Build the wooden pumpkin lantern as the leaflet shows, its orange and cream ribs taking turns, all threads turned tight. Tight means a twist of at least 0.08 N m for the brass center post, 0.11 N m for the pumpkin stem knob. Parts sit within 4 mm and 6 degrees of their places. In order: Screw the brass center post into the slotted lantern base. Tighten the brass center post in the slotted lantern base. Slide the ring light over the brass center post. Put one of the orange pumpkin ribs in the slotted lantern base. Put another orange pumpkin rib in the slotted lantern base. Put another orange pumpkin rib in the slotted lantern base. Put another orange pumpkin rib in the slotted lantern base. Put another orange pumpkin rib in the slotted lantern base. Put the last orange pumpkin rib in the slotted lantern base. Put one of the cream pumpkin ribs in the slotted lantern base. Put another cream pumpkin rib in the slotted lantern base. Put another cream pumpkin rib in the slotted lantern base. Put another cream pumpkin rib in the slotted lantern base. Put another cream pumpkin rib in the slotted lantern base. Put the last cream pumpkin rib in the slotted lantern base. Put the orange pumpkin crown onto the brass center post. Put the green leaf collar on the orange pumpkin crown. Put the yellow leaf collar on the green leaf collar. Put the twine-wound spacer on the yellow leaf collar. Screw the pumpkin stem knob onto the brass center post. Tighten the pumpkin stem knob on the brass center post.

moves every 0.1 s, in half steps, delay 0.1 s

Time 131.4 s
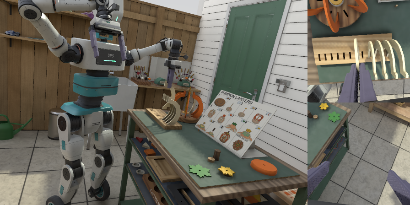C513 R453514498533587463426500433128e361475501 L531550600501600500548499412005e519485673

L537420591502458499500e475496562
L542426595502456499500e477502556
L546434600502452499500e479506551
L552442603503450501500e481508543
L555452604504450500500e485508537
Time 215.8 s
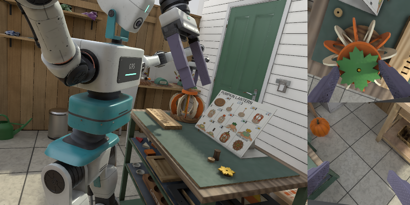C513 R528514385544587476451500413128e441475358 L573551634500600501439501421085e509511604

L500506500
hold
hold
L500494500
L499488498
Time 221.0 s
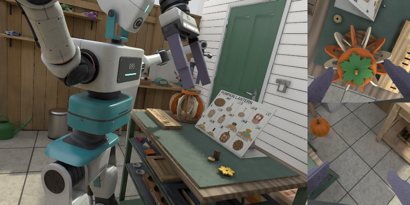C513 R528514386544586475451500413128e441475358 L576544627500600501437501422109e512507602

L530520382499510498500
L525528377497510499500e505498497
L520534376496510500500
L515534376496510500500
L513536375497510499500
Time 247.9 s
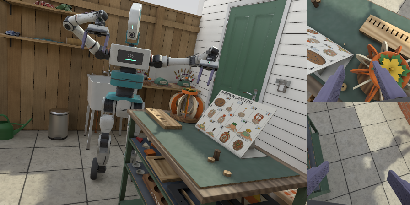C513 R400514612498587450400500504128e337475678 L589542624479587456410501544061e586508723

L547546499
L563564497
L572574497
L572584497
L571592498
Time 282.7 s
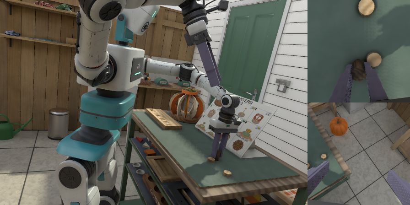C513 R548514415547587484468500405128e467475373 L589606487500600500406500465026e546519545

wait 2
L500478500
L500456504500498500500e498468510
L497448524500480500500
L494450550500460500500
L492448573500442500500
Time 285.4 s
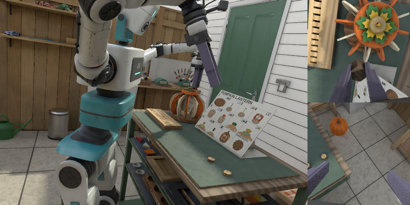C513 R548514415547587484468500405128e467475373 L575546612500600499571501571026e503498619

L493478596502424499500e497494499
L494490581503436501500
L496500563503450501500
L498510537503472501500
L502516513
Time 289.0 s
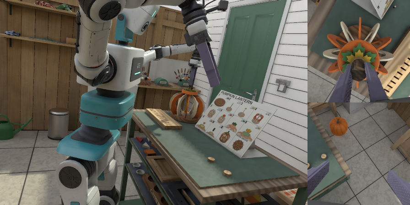C513 R548514415547587484468500405128e467475373 L572547634500600500445500417026e502502621

L502502499500616500500
L502502499500616500500
L502502499500618500500
L500502500500618500500
L500502500500616500500e498498501
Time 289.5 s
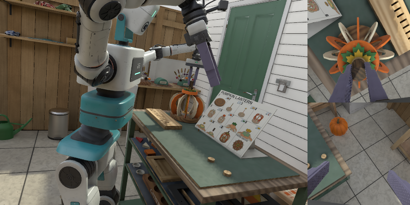C513 R548514415547587484468500405128e467475373 L572547634500600500401500513026e502502621

L502502499500616500500
L500500500500618500500
L500500500500610500514
L500500500500568500500
hold
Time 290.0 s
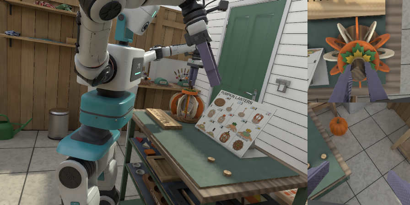C513 R548514415547587484468500405128e467475373 L572547634500600500460500592026e502503621

hold
L500500500500500500500
hold
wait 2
L500500500500450500500e497494499
L500500500500402500500
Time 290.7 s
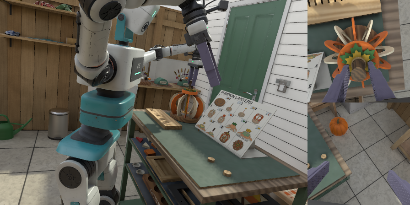C513 R548514415547587484468500405128e467475373 L572547634500600500464500593040e502503621

L500500500500384500500
L500502500500382500500e500498500
L500500500500384500500
L500498500500384500500
L500500500500382500500e500500500
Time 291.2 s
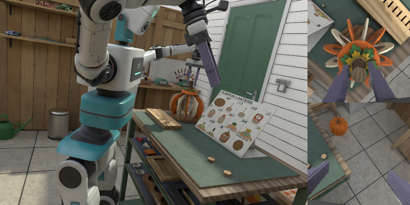C513 R548514415547587484468500405128e467475373 L572547634500600500402500518040e502502621

L500502500500382500500
L499500498500384500500e496496500
L497500499500384500500
L500498500500384500500
L500500500500382500500
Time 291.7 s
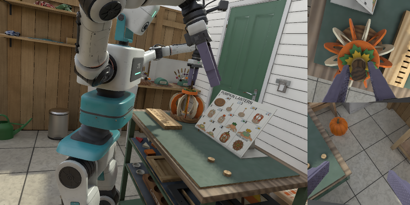C513 R548514415547587484468500405128e467475373 L572547634500600500440500420040e501502621

L500500500500382500500e497494499
L500502500500384500500
L502500499500384500500
L500500500498382501500
L500500500499382498500e496500502
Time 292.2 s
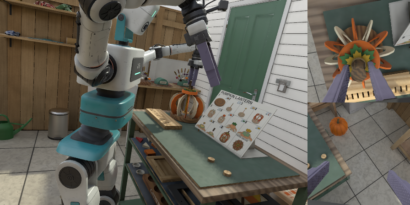C513 R548514415547587484468500405128e467475373 L572547634500600501545501411040e502502621

L500500500500384500500
L500500500500384500500
L500500500500382500500e497496499
L500500500499382498500
L502498499499384498500
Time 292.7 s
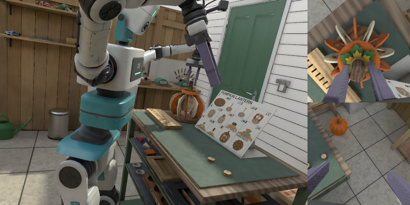C513 R548514415547587484468500405128e467475373 L572547634499600501600501501040e502501621

L500500500500384500500
L500502500500384500500e496496500
L500502500500382500500
L500498500500390500460
L498500501500432500500
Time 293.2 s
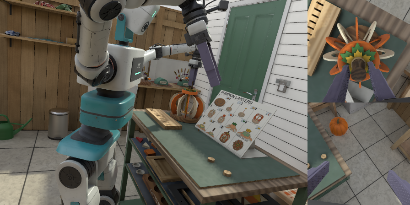C513 R548514415547587484468500405128e467475373 L572547634500600500544500590040e501501621

hold
L500500500
L502500499500500500500
hold
L500500500
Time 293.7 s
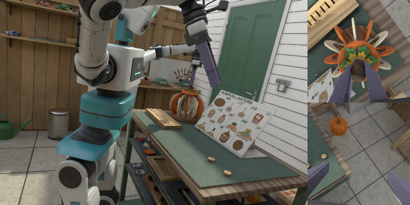C513 R548514415547587484468500405128e467475373 L572547634500600500515500599026e502501621

hold
hold
L500500500500550500500
L500500500500600500500e500498500
L500500500500616500500
L500500500500616500500
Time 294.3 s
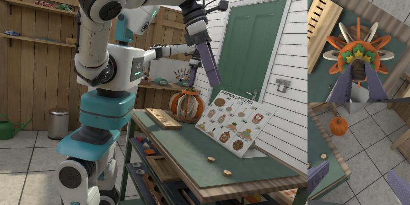C513 R548514415547587484468500405128e467475373 L572547634500600500559500581026e501501621

L500500500500616500500e500498500
L500500500500618500500
L500500500500618500500
L500500500500616500500
L500500500500616500500e500496500
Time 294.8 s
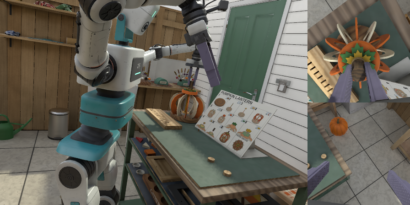C513 R548514415547587484468500405128e467475373 L572547634500600500599500483026e501502621

L500500500500618500500
L500500500500618500500
L500500500500618500500
L500500500500618500500e502498499
L500500500500616500500
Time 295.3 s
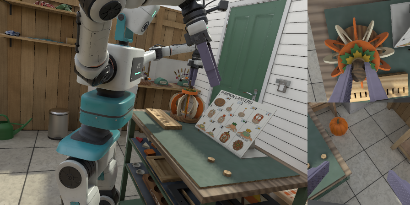C513 R548514415547587484468500405128e467475373 L572547634500600500529500404026e502502621

L500500500500616500500
L500500500500618500500
L500500500500618500500e497496499
L500500500502618499500
L500500500502618499500
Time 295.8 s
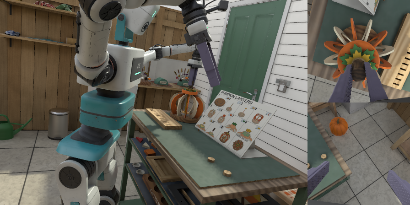C513 R548514415547587484468500405128e467475373 L572547634500600500427500432026e502502621

L500500500500616500500
L500500500500616500500e500498500
L500500500500618500500
L500500500500618500500
L500500500500618500500
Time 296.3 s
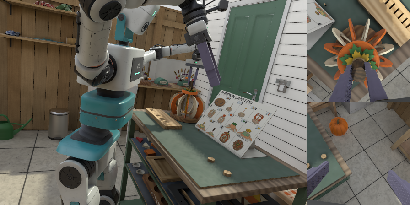C513 R548514415547587484468500405128e467475373 L572548634500600500406500535026e502502621

L500500500500618500500e500500500
L500500500500608500514
L500500500500568500500
hold
hold
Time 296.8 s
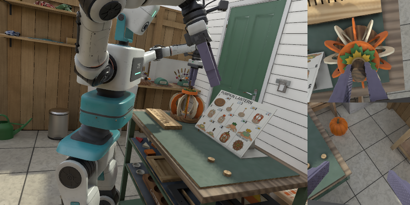C513 R548514415547587484468500405128e467475373 L572548634500600500465500594026e502503621

hold
hold
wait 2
L500500500500452500500e497494499
L500500500500402500500
L500498500499384498500
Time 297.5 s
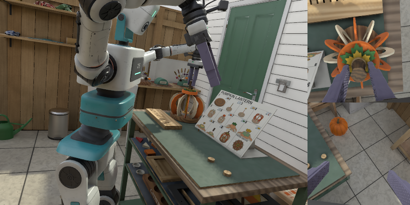C513 R548514415547587484468500405128e467475373 L572548634499600500452500588040e502502621

L500500500500384500500
L500500500500384500500e500498500
L500500500500382500500
L500500500500382500500
L500502500500384500500e497494499
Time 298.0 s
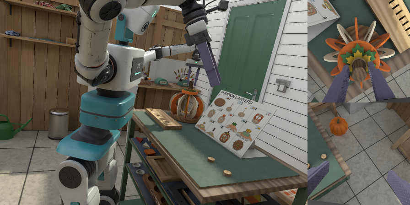C513 R548514415547587484468500405128e467475373 L572547634500600500400500497040e502503621

L500500500500384500500
L500498500500382500500
L500500500500382500500
L500500500500384500500
L500500500498384501500e499494498
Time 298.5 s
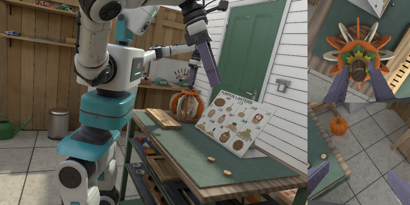C513 R548514415547587484468500405128e467475373 L572548634500600501458501409040e501502621

L499500498498382501500
L500500500500382500500
L500500500500384500500
L500500500500384500500e497496499
L500500500500382500500
